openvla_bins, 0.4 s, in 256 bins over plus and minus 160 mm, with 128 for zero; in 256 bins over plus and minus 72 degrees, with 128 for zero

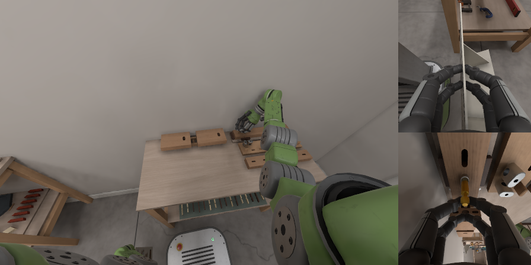R 254 -22 836, -49 63 60, 17 75 -64, 2, tips 19 -7 147, 18 11 146, -18 6 145, -18 -5 145. L -329 833 642, 9 99 7, -99 9 -6, 0, tips 18 3 145, 18 -9 145, -18 -9 145, -18 4 145. Base. Camera 1554, 0 -66 -75

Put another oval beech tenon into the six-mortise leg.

128 132 133 128 128 128 7 128 116 134 128 145 136 128 142 135 128 113 136 128 128 128 128 128 128 0 128 128 128 128 128 128 128 128 128 128 128 128 128 128 128
